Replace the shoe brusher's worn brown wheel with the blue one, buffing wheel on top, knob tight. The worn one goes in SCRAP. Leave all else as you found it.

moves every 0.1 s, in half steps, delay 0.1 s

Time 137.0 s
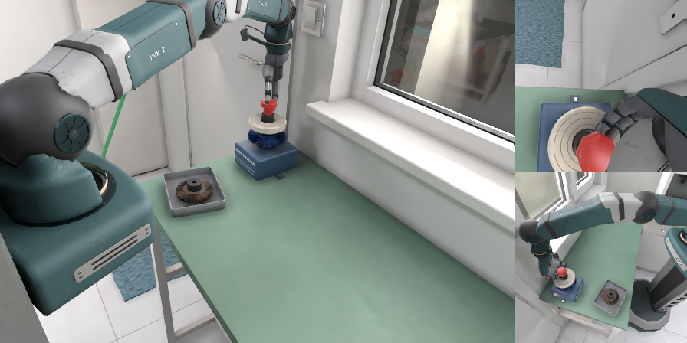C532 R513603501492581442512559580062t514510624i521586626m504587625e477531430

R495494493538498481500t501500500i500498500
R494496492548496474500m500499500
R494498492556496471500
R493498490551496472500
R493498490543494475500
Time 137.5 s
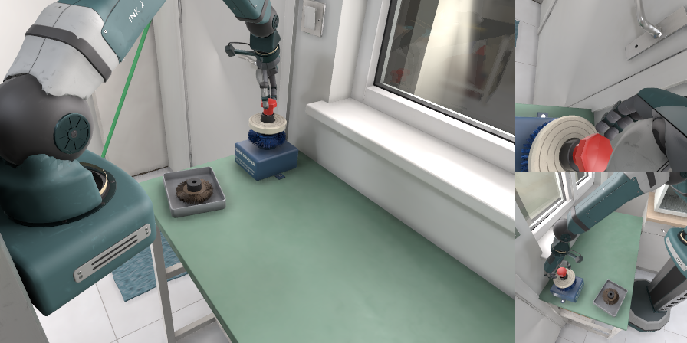C532 R512603501513597479518519597062t515509624i521585625m504586625e471501418

R497500495529496482500
hold
hold
R500502500
R500502500500500500500t500502500i500498500m500498500
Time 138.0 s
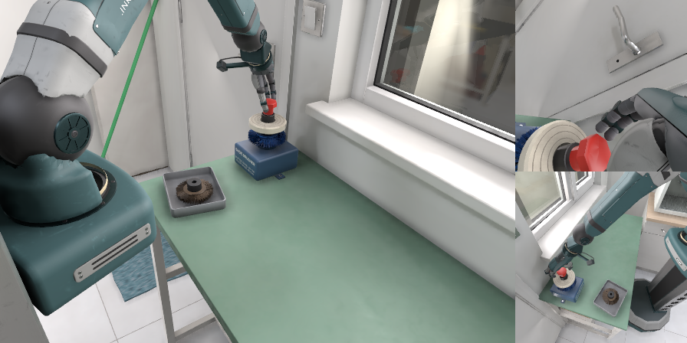C532 R512602501523597496517500599062t515509624i521585625m504585625e468494413

Rt500512500i500488500m500488500
Rm500488500
Rt500511500i500488500m500488500
R499500498t500510500i500492500m500493500
Rt500507499i500494499m500497499
Rt501519495i500487496m500494497
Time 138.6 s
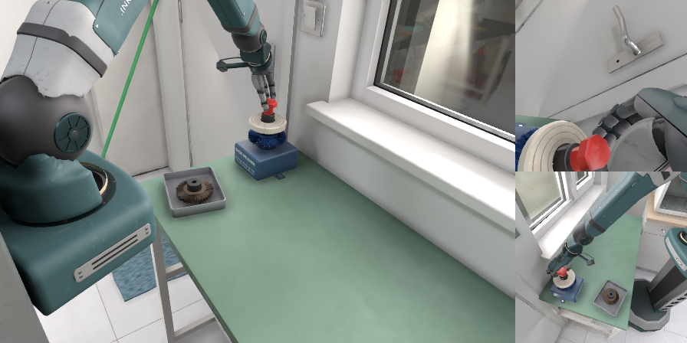C532 R512602501523597496517500599040t515519625i521574626m504574626e468494413

Rt503531490i499479494m500489496
Rt503531490i499478494m500488496
Rt503533489i499476493m501485495
hold
R502500499501502502500
R502500499501506504500m500485496
R502500499501512509500
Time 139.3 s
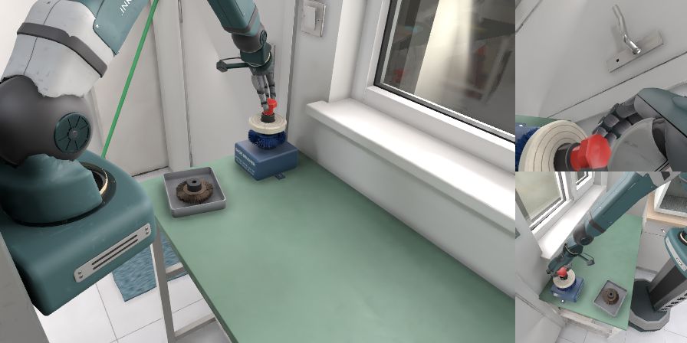C532 R512603501522597496518500598038t515521624i521573625m504574625e468494413

R504498499503518515500
R504498499504524517500
R506498498504524517500
R506498498506524515500
R505498497507524517500
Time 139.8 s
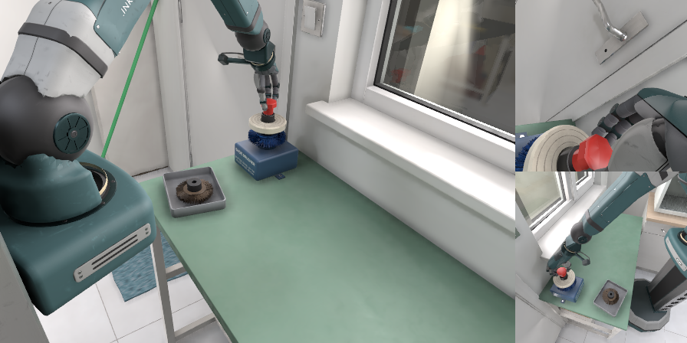C532 R512603501509600497535500594038t513520624i522573625m504574625e469495413

R505498497509526516500
R505498497509526516500
R507498495509526516500t508533489
R507498495510526515500
R505498494510524515500t510533489
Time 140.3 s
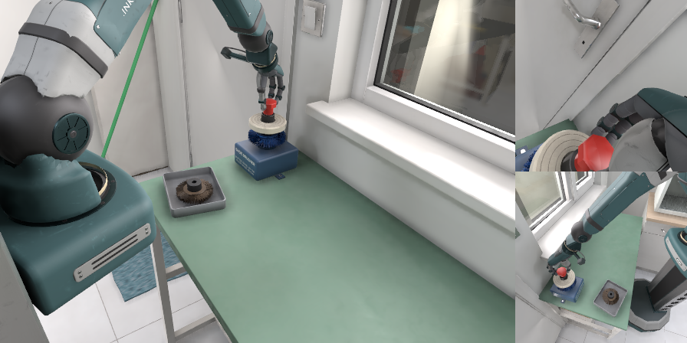C532 R512603501494600504555500583038t511521624i523572625m504574625e470495413

R505498494510524515500
R505498494511520512500
R504498495507514507500
R504498495503510505500t511533489
hold
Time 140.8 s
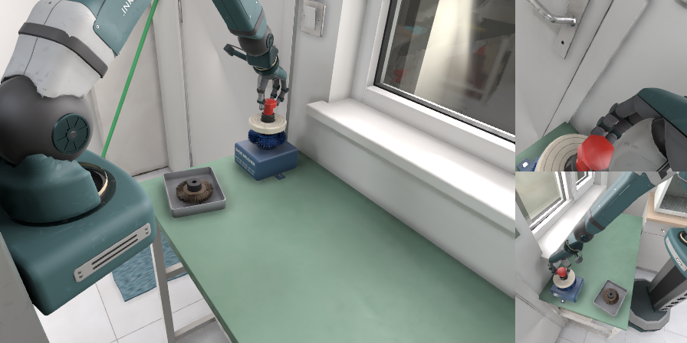C532 R512603501486598513568500573037t511521624i523572625m504574625e470494412

hold
Rt509522494i498485496m501490497
Rt502505499i499496499m500498499
Rt500499500i500502500m500501500
Rt500497500i500503500m499503500
Rt500493500i500506500m500506500
Rt502480500i499518500m500519500
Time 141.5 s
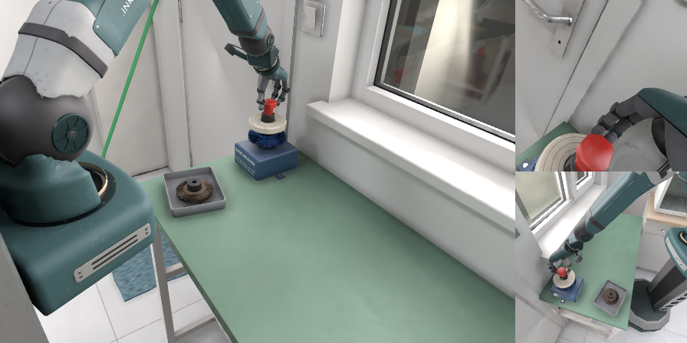C532 R513602501486598513569500572044t511518624i523576626m504577625e470494412

Rt503481500i499521499
Rt503488500i499512500m500510500
Ri499503500
Rt501500500
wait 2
R500494500500500500500
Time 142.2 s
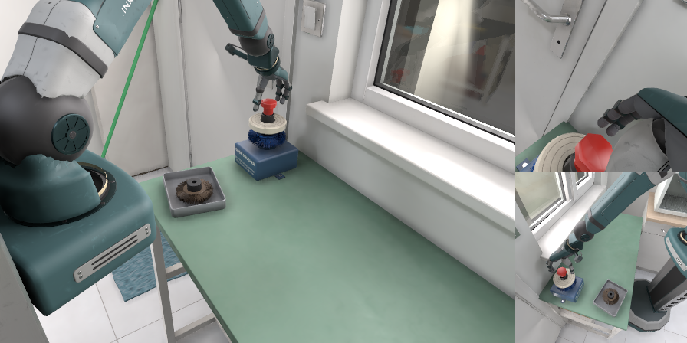C532 R513602500486598513569500572080t515499624i521595626m504594626e470494411

R500476500
R498456497
R493434490499496498500
R486426476495490493500
R474436452493482490500
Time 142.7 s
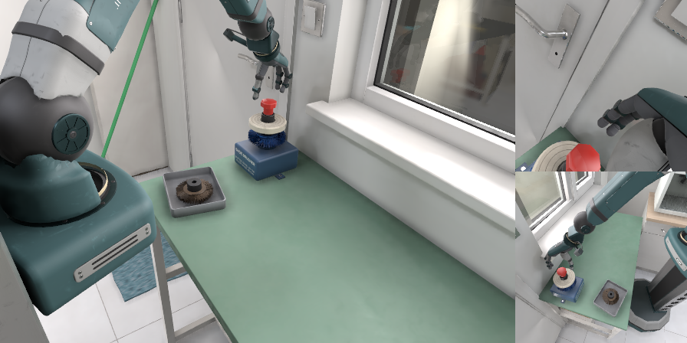C532 R512591499487598513568500573080t515499624i521595626m504594626e468490408

R465450435491478487500
R460458428488476486500
R462464431488476486500
R471472447490480490500
R480484468493486493500
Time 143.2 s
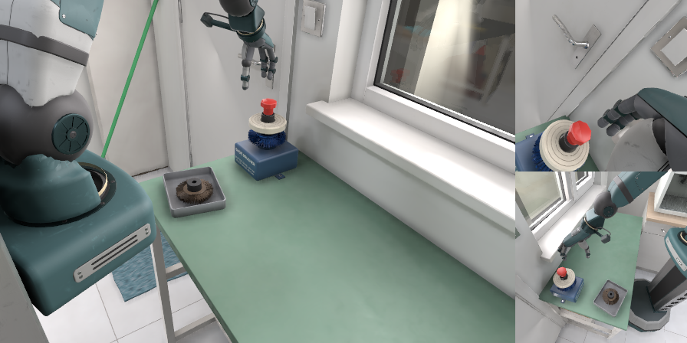C532 R503579481498600503552499586080t515499624i521595626m504594626e459476392

R490494485
hold
hold
hold
hold
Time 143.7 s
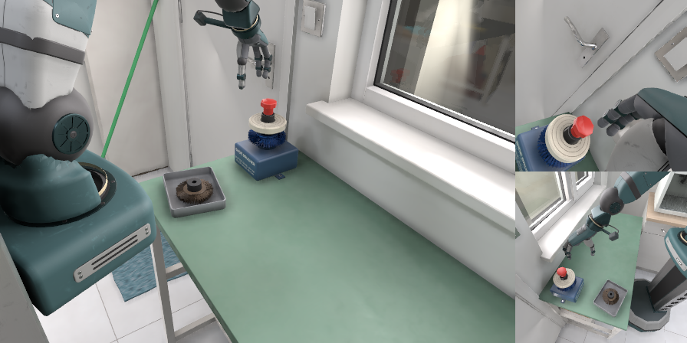C532 R501577478500600500548500588080t515499624i521595626m504594626e457474388

hold
hold
hold
hold
hold
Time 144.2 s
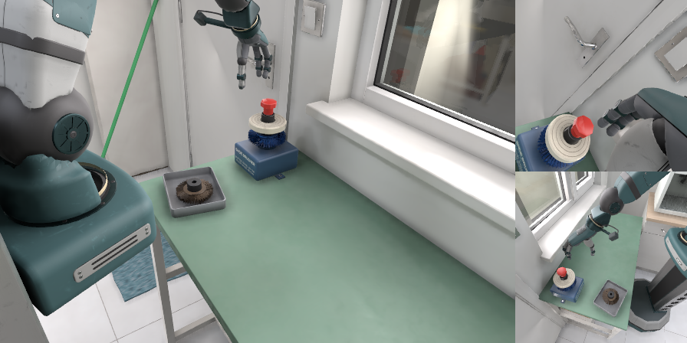C532 R501578478500600500548500588080t515499624i521595626m504594626e457474388

done
